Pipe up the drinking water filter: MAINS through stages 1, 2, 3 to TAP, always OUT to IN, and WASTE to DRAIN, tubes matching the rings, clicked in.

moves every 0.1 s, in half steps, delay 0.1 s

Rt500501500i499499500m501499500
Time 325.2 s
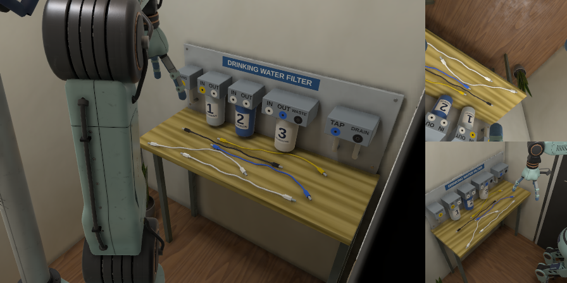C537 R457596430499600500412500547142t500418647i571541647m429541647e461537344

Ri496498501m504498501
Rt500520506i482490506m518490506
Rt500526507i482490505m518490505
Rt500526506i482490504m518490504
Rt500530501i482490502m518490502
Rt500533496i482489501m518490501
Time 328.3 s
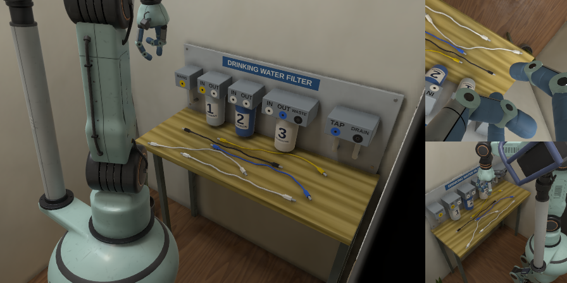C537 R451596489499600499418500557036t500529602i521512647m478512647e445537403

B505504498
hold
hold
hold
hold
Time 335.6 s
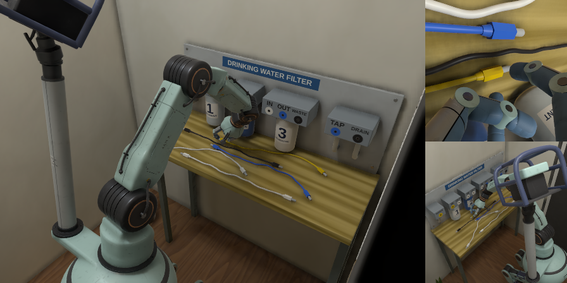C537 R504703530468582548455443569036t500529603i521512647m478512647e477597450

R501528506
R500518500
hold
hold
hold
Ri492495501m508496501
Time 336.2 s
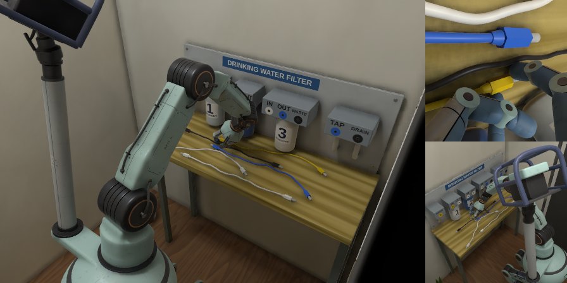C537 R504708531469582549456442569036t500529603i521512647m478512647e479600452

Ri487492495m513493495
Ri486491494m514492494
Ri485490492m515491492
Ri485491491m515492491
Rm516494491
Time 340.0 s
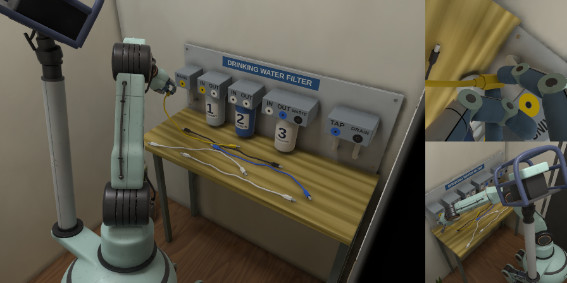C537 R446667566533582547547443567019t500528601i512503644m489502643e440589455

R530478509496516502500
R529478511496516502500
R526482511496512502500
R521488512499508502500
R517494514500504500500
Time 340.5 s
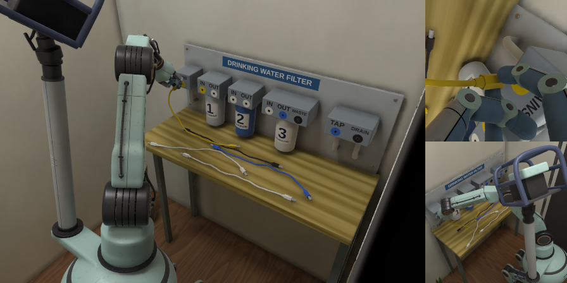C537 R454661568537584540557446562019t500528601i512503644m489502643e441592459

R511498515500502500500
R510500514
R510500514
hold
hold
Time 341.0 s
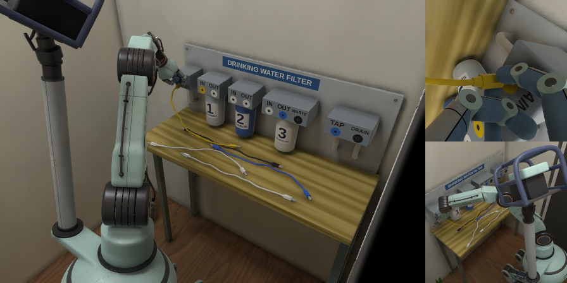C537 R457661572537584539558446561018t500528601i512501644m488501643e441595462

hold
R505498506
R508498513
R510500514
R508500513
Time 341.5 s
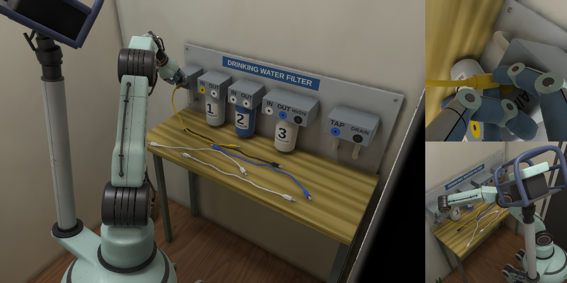C537 R458661573537584539558446561017t500528601i510498642m489501642e441596463

hold
R504502505
R498502499
R494504491
R494504491
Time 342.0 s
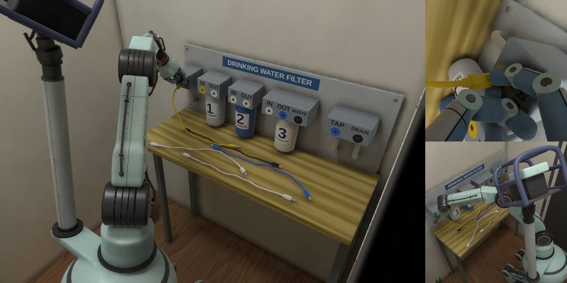C537 R458661573537584540558446561016t500528601i509497641m490503642e442596464

hold
hold
hold
R499500502492508504500
R498498506488516506500
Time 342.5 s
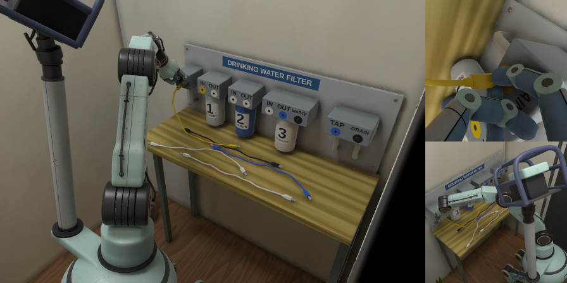C537 R457661572537584539558446561016t500528601i509498642m490504643e442595463

R500500507491512506500
R503500507
R506500509
R506500509
R504502508
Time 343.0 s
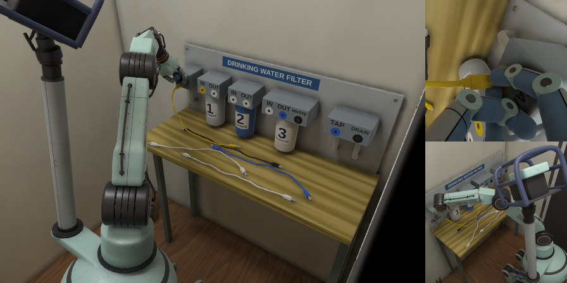C537 R457660574537588531564452560016t500528601i508496641m489502642e441600468

Rt500499499
hold
Ri490505496
R503502507500502500500t500500501
R504502508500506500500
R506502509500510500500t500501502
hold
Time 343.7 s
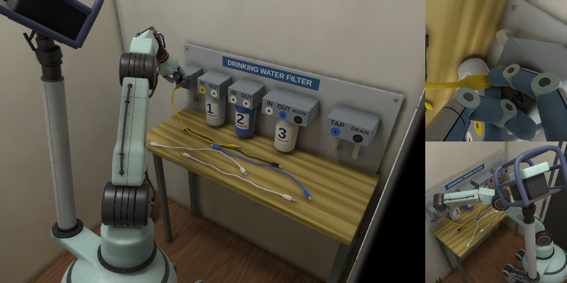C537 R457660574537587531565451559016t500528601i508495641m489502642e440601468

R506502509
R506502509499504502500
hold
hold
R497508493499498502500
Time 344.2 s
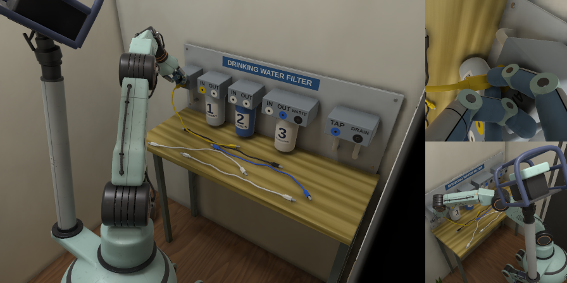C537 R457660574539587531566451557016t500529602i507494641m489502642e440602469

R487512481499492502500
R481518475499482502500
R482518473502472501500i489502495m511496494
R486522475502466501500
R488526479500464500500
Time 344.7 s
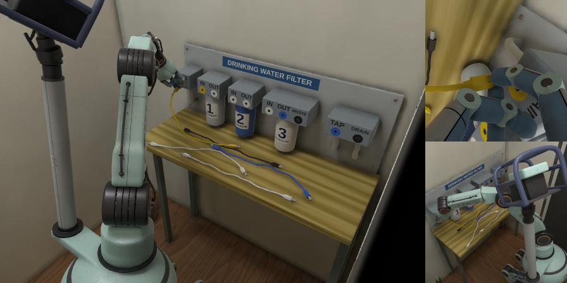C537 R454664569534587536557450565016t500529602i508498642m491505643e441595462

R488530482501466498500
R488532482501466498500t500499498
R490534483502464501500
R492534487502464501500
R491538489500464500500
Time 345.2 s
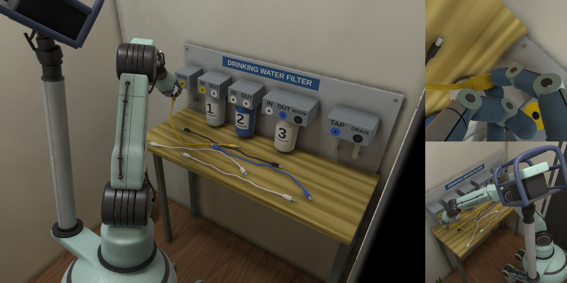C537 R450672565520586547532449580015t500528600i508498642m490505643e444589454

R491540489500464500500
R492542490502464501500
R492544490502464501500
R491548491502464501500
R491552491502464501500
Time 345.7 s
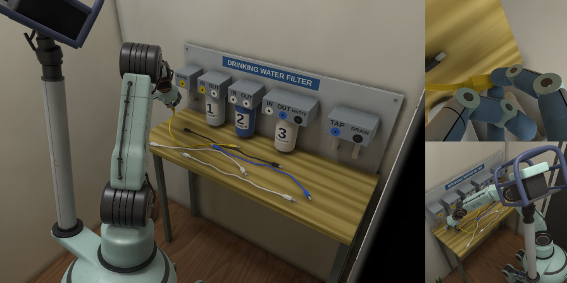C537 R447683562503585552504448585015t500528600i508498642m490505643e447589453

R491558491502466501500
R489560492503466500500
R487562491503468500500
R488560489502474501500
R491548491500484500500
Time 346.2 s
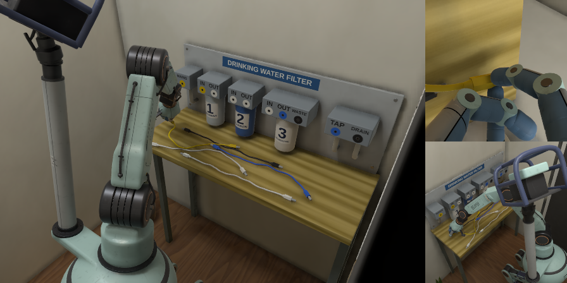C537 R444699560486584552477446581015t500528600i508498642m490505643e450593459

R495528497500492500500
R498514499
hold
hold
hold
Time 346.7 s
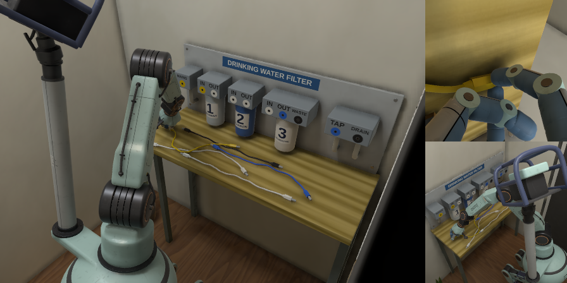C537 R442706559481584551471446579015t500528600i508498641m490505643e451596462

hold
hold
hold
Rt500500499i508505501m493504499
Ri507504500
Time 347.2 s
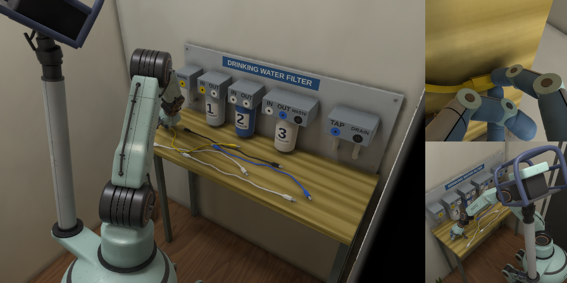C537 R442706559481584551471446579015t500528600i508498641m490505643e451596462

Rt500500501i507504499m493504498
Ri509506501m491505500
Ri510509504m492505503
Rt500501502i506509505m496503504
Rm500501503
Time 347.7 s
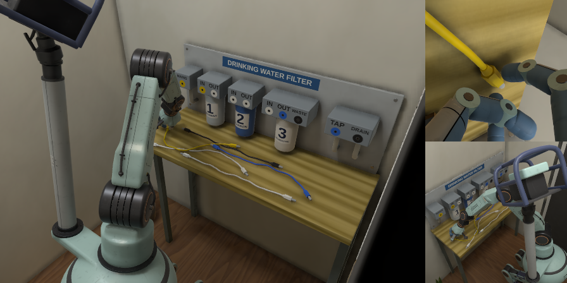C537 R442706559481584551471446579032t500528601i520506643m480511642e451596462

Ri500503502m501500503
Ri499501501
hold
hold
hold
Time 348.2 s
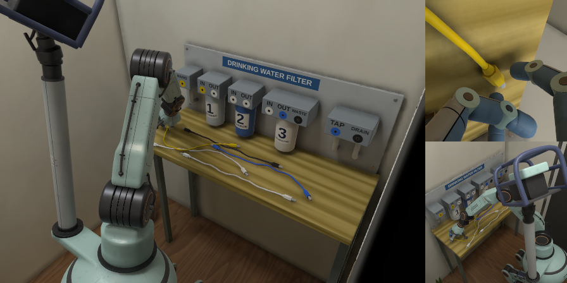C537 R442706559481584551471446579036t500529602i522512647m479513647e451596462

hold
hold
hold
hold
hold
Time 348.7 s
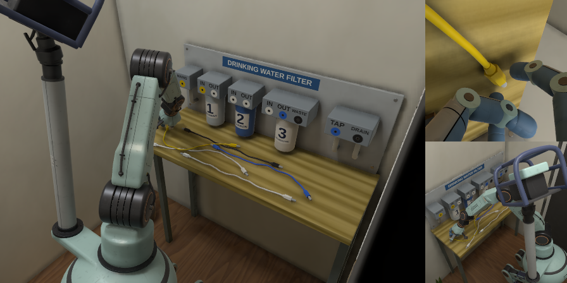C537 R442706559481584551471446579036t500529602i522512647m479512647e451596462

hold
hold
hold
R495500497492510497500
R492500494483522496500
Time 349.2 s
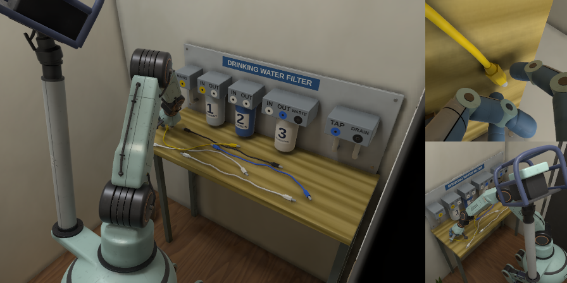C537 R442706559481584551471446579036t500529602i522512647m479512647e451596462

R491500496483530496500
R493502495487534498500
R495502494494536498500
R493502493500536500500
R493504493507534500500
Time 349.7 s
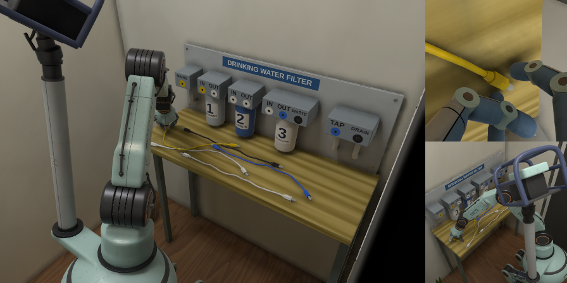C537 R441707557497590543493457590036t500529602i522512647m479512647e447596462

R494506491513530499500
R496504492516522499500
R495502497513514499500
R498502499
R500502500
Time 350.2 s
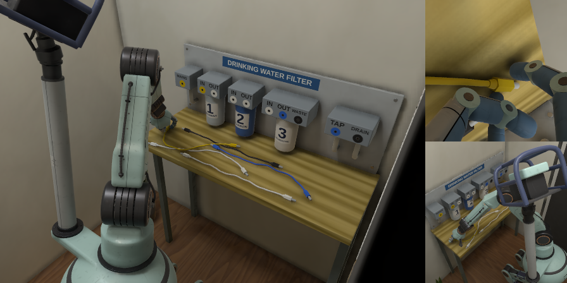C537 R440708555509585552514447584036t500529602i522512647m479512647e444594461

hold
hold
R503500500
R507500497
hold
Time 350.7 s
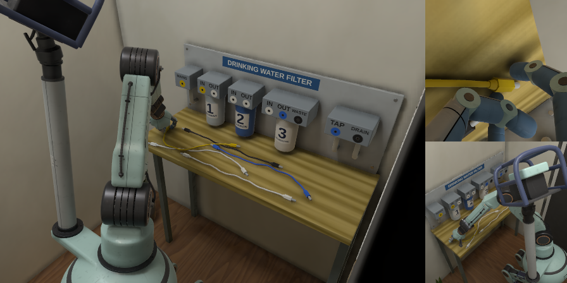C537 R441708555509585552514447584036t500529602i522512647m479512647e444594461

hold
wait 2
Ri492495500m508495500
Ri487493496m513492496
Ri487492495m513492495
Ri486492493m514492492
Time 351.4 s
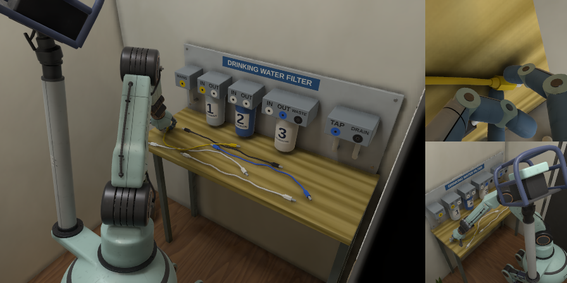C537 R441708555509585552514447584024t500529602i514508645m487507645e444594461

Ri485493492m515492491
R500502500i485494491m515494491
Ri486496492m515496492
Rt500500499
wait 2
R500482500500506500500
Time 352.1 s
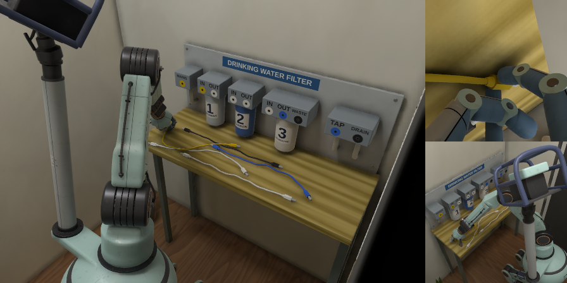C537 R441708555509585552514447583020t500529602i512504644m488503644e444594461

R500458503500512500500
R503432507500520500500
R502418511500526500500
R503410520500528500500
R507412525500528500500
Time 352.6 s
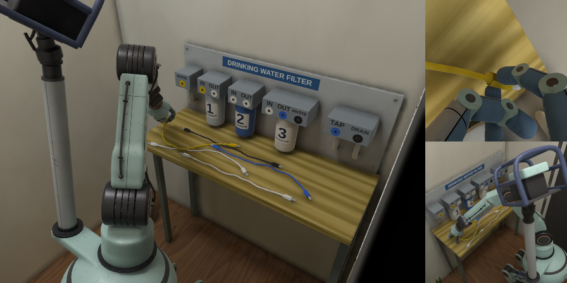C537 R442694556516585551526447581019t500529601i512503643m489502643e443590456

R510414524500528500500
R509414521500526500500
R512428525500522500500
R517444529501516498500
R516466526501510498500
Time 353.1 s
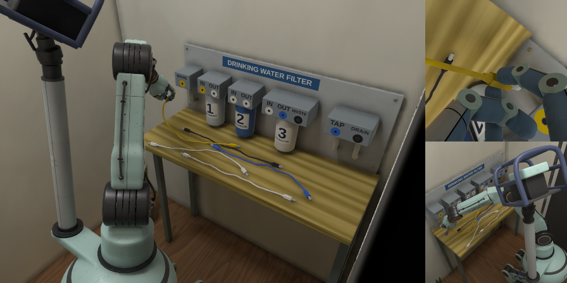C537 R444672562527585545545447572019t500529601i512503643m489502643e441589454

R512482518500506500500
R508494510
hold
hold
hold
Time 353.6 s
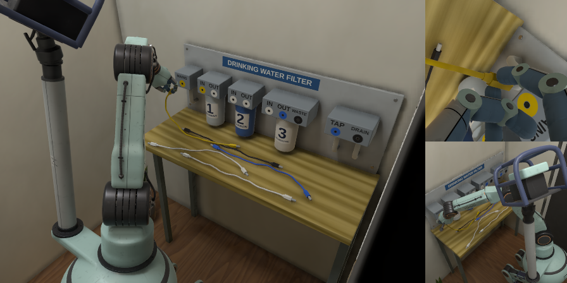C537 R447667567530585544549447570018t500529601i512503643m489502643e441591457

hold
hold
hold
hold
hold
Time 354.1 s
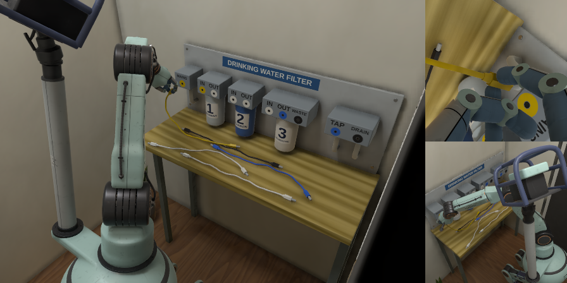C537 R447667566530585544548447570019t500529601i512503643m489502643e441591457

hold
hold
hold
R501498498
R507492500492500504500
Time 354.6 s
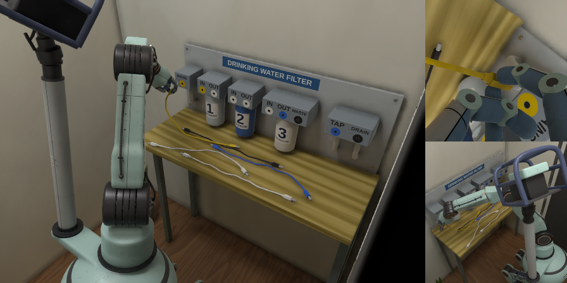C537 R447667566530585544548447570018t500529601i512503643m489502643e441591457

R516486501483500510500
R520484502480500515500
R519482501480500515500
R518484503481500513500
R517486504482500512500
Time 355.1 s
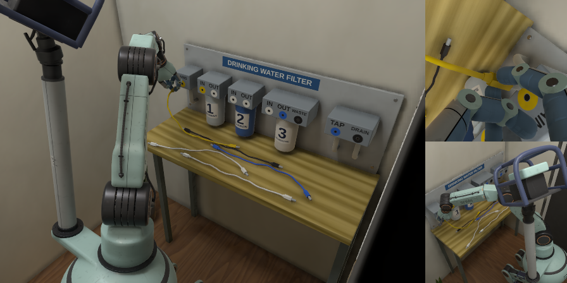C537 R450663566521592532553462576019t500529601i512503643m489502643e443594461

R514490505486500510500
R513492506491500506500
R511494508495500504500
R511498512
R510502514
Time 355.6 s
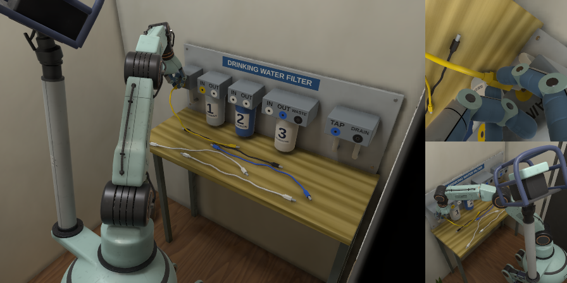C537 R454660568514597521555475580018t500529601i512503643m489502643e445601468

R508502513
R504500508
R503500502
hold
hold
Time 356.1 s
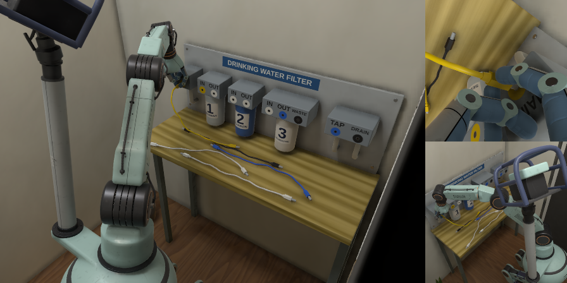C537 R455661570513597521555475580018t500529601i512501643m489501643e445604470

R504500505
R506500509
R506500512
R508500510
R505500506
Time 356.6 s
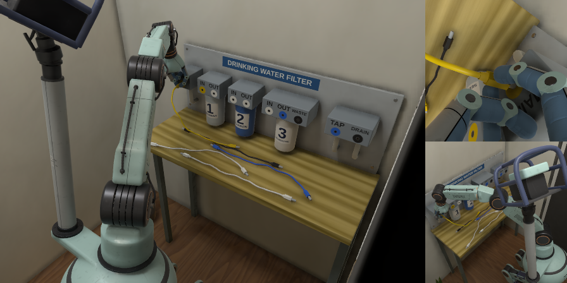C537 R456660571513597521555475580018t500529601i512499642m489499642e445605472

Rt500498498
Rt500496501
Rt500497499
Rt500500499
Rt500502499i507504499m493504499
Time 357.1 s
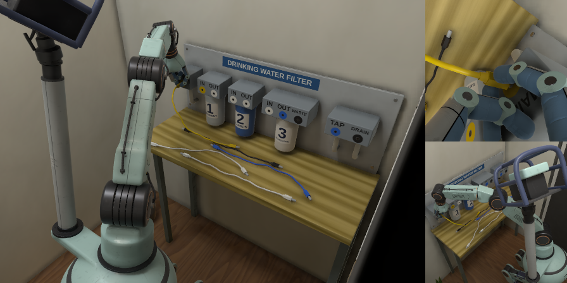C537 R457660572513597521555475580016t500525600i512499642m489499642e445606472

Rt500502501
Rt500502502i507504499m493504499
Rt500501502i508506501m491506502
Rt500500501i504504502m490508504
Rt500498498i501502502m495505504
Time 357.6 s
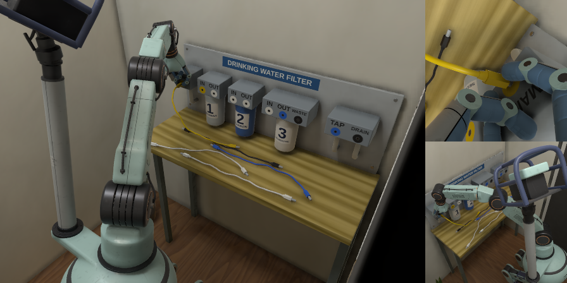C537 R457660572514597521555475580030t500528601i521505641m480505642e445606472

Rt500496500m497505504
Rt500498497m500505503
Rt500501499m502506502
Rt500502500m505506501
Rt500502502m507505499
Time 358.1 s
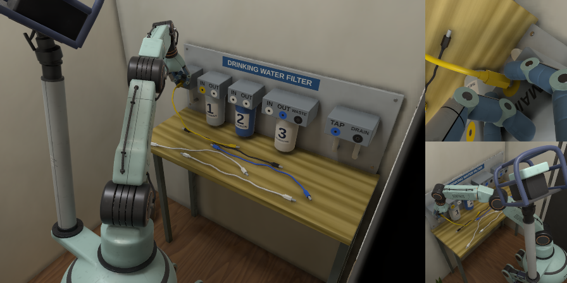C537 R457660571514597521555475579031t500526598i521506643m477506646e445606472

Rm508505496
Rt500501503m505506497
R497502500505498496500m501506497
R492504494515498489500m497506499
R489504488520500485500t500500502m494505502
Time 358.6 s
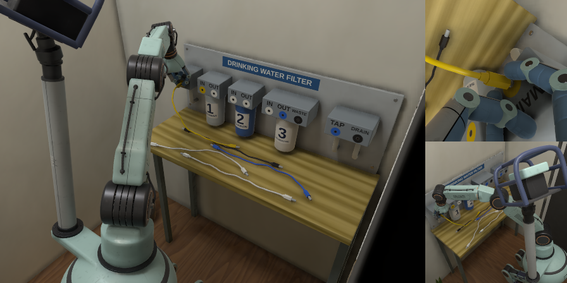C537 R456661571516596524555471578029t500528602i521506643m483508641e445604471

R487502484520500485500t500500501i499500500m493501504
R487502484520498485500i498502502m500497503
R489504485520498485500t500500499i497503502m504497502
R488504486519500487500i497503503m505499502
R488504486519500487500
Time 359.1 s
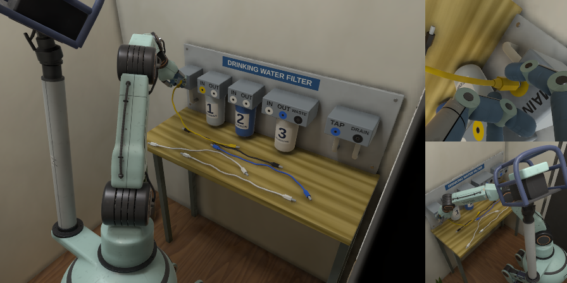C537 R454662568530586542548448571031t500528603i519508645m480509645e443592458

R491504489514500490500m502500501
R496500495508500496500i499500500
Ri499500500m501500500
R500500500
hold
Ri493496501m507496501
hold
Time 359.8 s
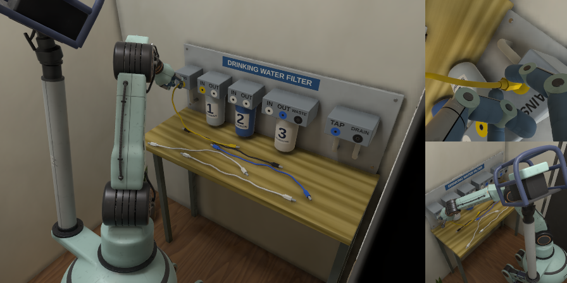C537 R453662566535580550545439565028t500528602i517509646m483510647e442588453

Ri492496500m508496500
Ri494497499m506497499
Rm506497498
Ri493497498m509496497
Ri491496496m512495494
